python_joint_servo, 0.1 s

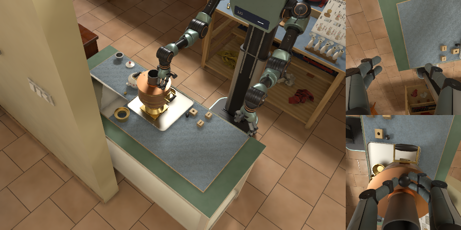R joints 52 -4 48 -3 -99 -5, 660 -195 310, 0 0 -100, 99 13 0, 18, tips 0 -18 145, 12 18 146, -12 17 146. L joints 56 10 53 6 -108 68, 660 332 381, 1 1 -100, -27 -96 -1, 92, tips 0 55 145, 12 -55 146, -12 -54 147. Torso joints 928. Base. Camera 1618 608 1664, -48 -37 -80, -64 77 4
right.servo_j([0.900, -0.078, 0.841, -0.055, -1.736, -0.080])
right.gripper.move(0.018)
right.move_thumb(0.000, -0.018, 0.145)
right.move_index(0.012, 0.018, 0.146)
right.move_middle(-0.012, 0.017, 0.146)
left.servo_j([0.972, 0.175, 0.923, 0.100, -1.888, 1.185])
left.gripper.move(0.092)
left.move_thumb(0.000, 0.055, 0.145)
left.move_index(0.012, -0.055, 0.146)
left.move_middle(-0.012, -0.054, 0.147)
torso.move(0.928)
base.move(0.000, 0.000, 0.000)

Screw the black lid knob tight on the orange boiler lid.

right.servo_j([0.898, -0.079, 0.845, -0.053, -1.733, 0.383])
right.gripper.move(0.003)
right.move_thumb(0.000, -0.015, 0.144)
right.move_index(0.012, 0.015, 0.145)
right.move_middle(-0.012, 0.015, 0.145)
left.servo_j([0.972, 0.175, 0.922, 0.099, -1.888, 1.185])
left.move_thumb(0.000, 0.056, 0.145)
left.move_middle(-0.012, -0.055, 0.147)
